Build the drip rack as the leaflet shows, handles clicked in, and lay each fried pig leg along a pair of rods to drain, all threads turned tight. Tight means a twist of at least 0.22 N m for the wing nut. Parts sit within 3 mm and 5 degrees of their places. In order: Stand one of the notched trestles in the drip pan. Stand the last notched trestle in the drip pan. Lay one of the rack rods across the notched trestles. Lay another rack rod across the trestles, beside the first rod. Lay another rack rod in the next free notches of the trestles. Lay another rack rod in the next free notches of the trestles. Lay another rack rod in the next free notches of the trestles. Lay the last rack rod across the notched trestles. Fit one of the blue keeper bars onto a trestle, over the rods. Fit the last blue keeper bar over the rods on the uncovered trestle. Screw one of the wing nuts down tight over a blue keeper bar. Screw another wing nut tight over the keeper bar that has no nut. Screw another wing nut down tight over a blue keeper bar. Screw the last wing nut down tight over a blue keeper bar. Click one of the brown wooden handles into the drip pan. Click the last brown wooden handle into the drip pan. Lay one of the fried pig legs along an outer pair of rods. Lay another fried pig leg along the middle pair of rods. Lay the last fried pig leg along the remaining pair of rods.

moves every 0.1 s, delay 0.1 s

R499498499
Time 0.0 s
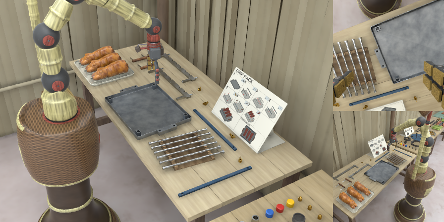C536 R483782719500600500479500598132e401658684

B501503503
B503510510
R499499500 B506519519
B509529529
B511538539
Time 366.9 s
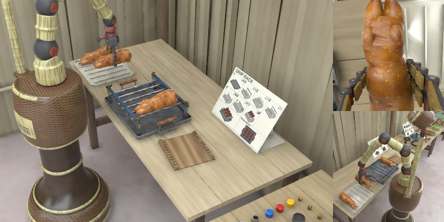C536 R415831848500600499456501590074e378678800

R533488446498499499500
R533489445
R533490446
R533491446
R533492446498500498500
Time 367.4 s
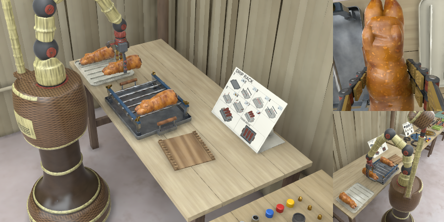C536 R433826819501600498456502590074e385673784

R533493445
R533494445
R533495446
R533496446498499499500
R532497447
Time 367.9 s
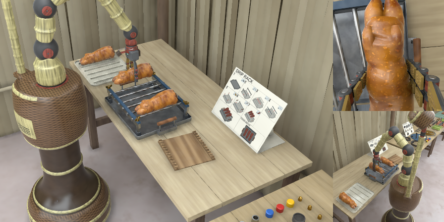C536 R452825790501600497455503589074e393672770

R531498449498500498500
R528500453
R524501460
R519503468
R514505477
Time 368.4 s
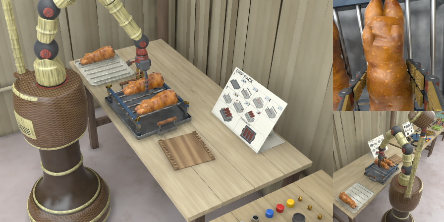C536 R468827765502600495455505589074e402675758

R508504487
R503500495
hold
hold
hold
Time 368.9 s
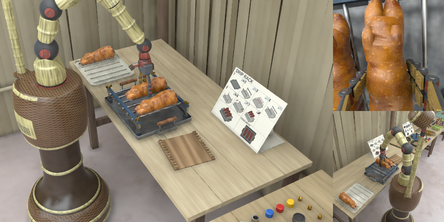C536 R471829760503600495455506589074e406678756

hold
hold
R499496501
hold
hold
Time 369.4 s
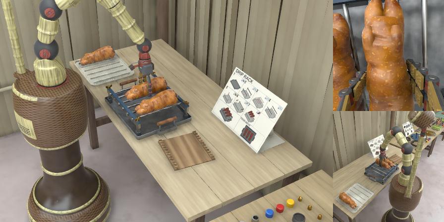C536 R471829760502600495455506589074e406678756

hold
R498501500501499498500
R498506499502499497500
R498509499502500497500
R499508500502500498500
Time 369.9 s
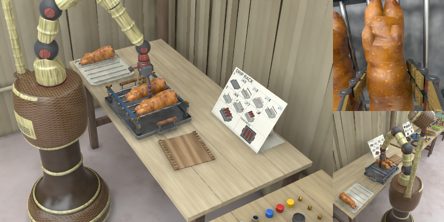C536 R471832760505600496454505589074e406678755

R499507501
R499505500
R499501500
hold
R498496500
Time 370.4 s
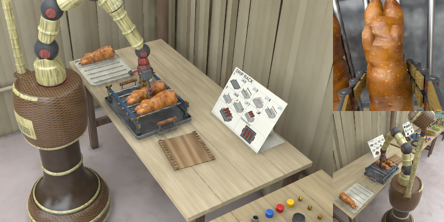C536 R471837761506600498454505589074e409681755

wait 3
R499498500500500499524
hold
R498498500
hold
hold
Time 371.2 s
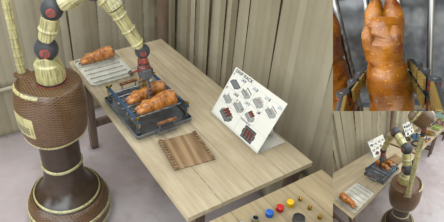C536 R471836761506600497454505589082e409681755

hold
hold
hold
R498489500
R497473500
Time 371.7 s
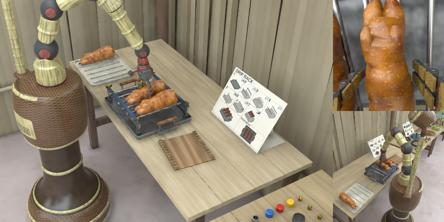C536 R471836761506600498454505589098e409681755

R494459506
R488452516
R480457530
R473471544500500501500
R468484552
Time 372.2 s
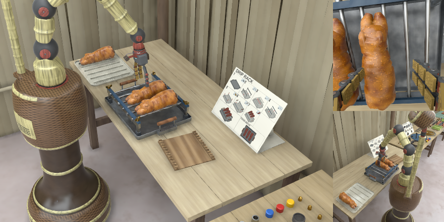C536 R464816770507600498454506589098e394669757

R467491555
R466494556501500502500
R465496556
R465498555501501502500
R465499556
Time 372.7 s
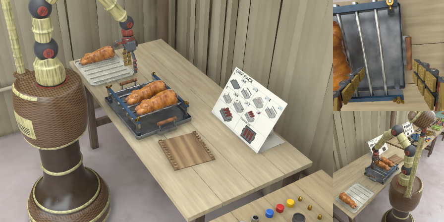C536 R446812800506600497455505589098e382665768

R466500557
R466501556502500502500
R466502556
R466504555
R466505555
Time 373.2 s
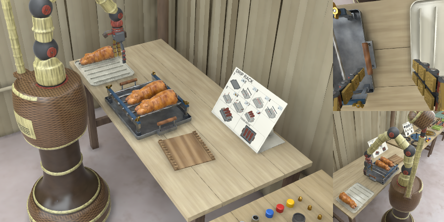C536 R427813830504600497455504589098e376666781

R466505555502501502500
R466506556
R467507555
R467508555501500502500
R467508555
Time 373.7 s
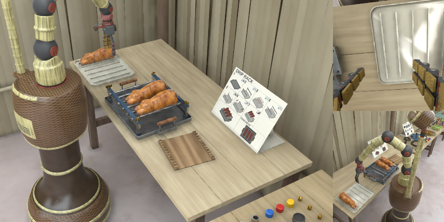C536 R409816860503600498456503590098e371671797

R467510555
R467511554502501502500
R468513553
R469514551
R471516546
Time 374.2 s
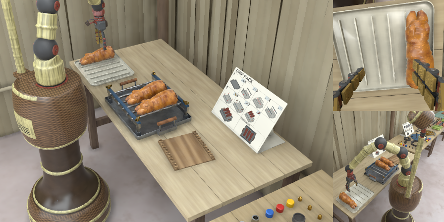C536 R391823890501600498457502590098e366681816

R476516539
R482517529
R488518519
R494513509
R498505503
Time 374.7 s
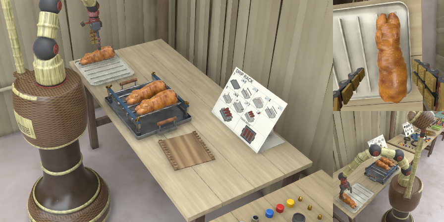C536 R380832907501600498457502590098e362694830

hold
R500499498
hold
R500499499
hold
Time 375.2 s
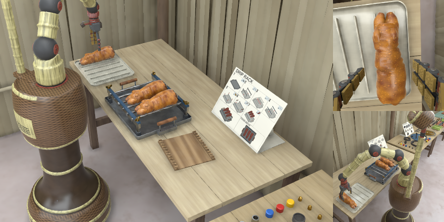C536 R380833907500600499457501590098e361695830

hold
R501498498
hold
R500498498
hold
R500501499
R500515498
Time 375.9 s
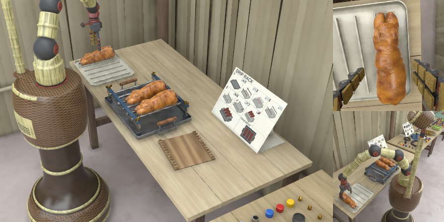C536 R380833907500600499457501590098e362695830

R499530498
R499540498501500500500
R499540499
R500533498
R500523498
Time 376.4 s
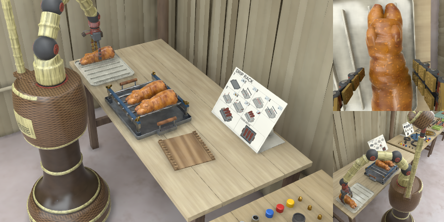C536 R380852907500600499457501590098e363705836

R500511498
R500503498
hold
hold
hold
R500498499500500500473
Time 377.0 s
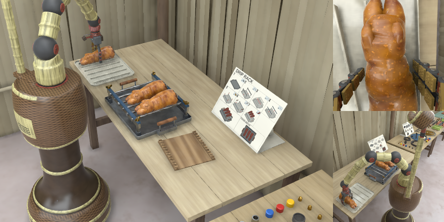C536 R380857907500600500457500590098e364710838

hold
hold
hold
hold
R500498498
hold
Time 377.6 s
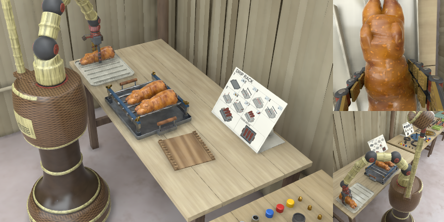C536 R380856908501600500457500590080e363710838

hold
hold
hold
R500496498
R500483498500500500494
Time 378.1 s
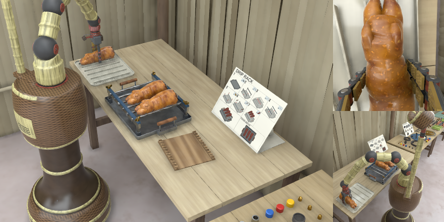C536 R380856907501600500456500590075e363710838

R502467495
R511455484
R519452469
R526460457
R530469452499500500500
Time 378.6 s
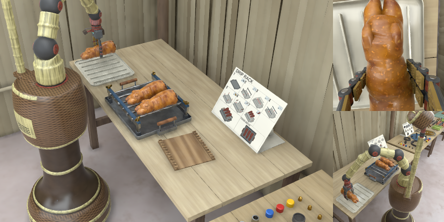C536 R385840898500600500456500590075e365696829

R532477449
R532481449498500499500
R532483448
R532484447
R533486446499500499500
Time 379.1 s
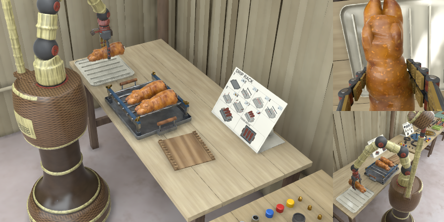C536 R403830870500600499456501590075e372682811

R533488446
R533489446498499499500
R533490446
R533491446499500498500
R533492446499500498500
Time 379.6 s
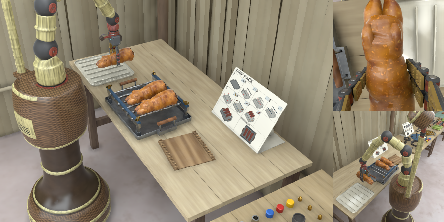C536 R421826841501600498455502589075e379675795

R534493446
R534494446498500499500
R534495445
R534496446
R533497447499500498500
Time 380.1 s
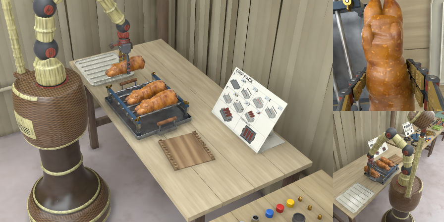C536 R439825812501600496455504589075e387672780

R531499450
R526500456
R522502463498499499500
R517504473
R512504482
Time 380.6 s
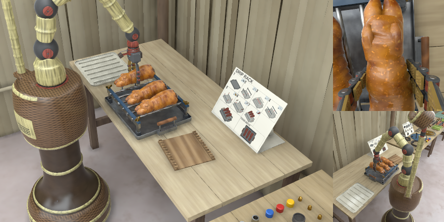C536 R454827788502600495454505589075e395673769

R506501491
hold
hold
hold
hold
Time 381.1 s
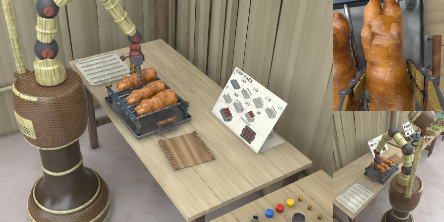C536 R457829785502600494455506589075e398675768

R500497500
hold
R499497501
hold
hold
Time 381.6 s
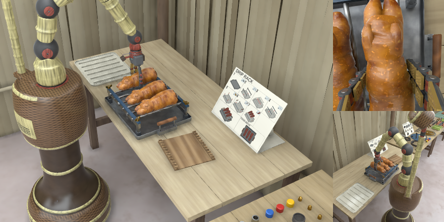C536 R457829785502600494455506589075e398675768

R498496500501500499500
hold
R499499499501501499500
R499504500502501499500
R499509500502501499500
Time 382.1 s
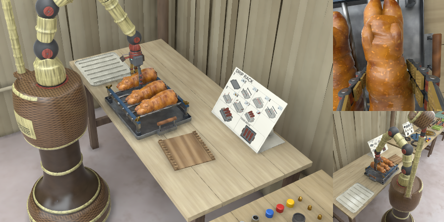C536 R457830785503600496455505589075e398675768

R499510500502501499500
R498509500
R499507500
R499503500
hold
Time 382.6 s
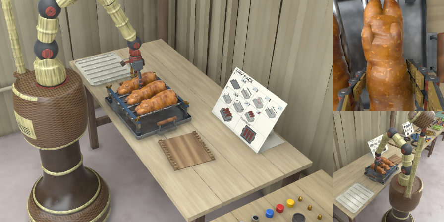C536 R457837785504600498456503590075e402679768

R498497500
hold
hold
R498499500500500500523
hold
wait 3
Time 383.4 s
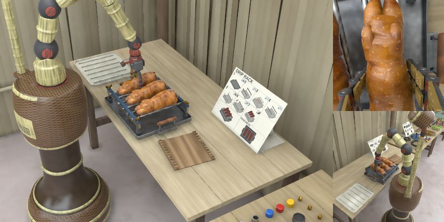C536 R457837785504600498455503589075e403679768

hold
hold
hold
R499490500
R498476500
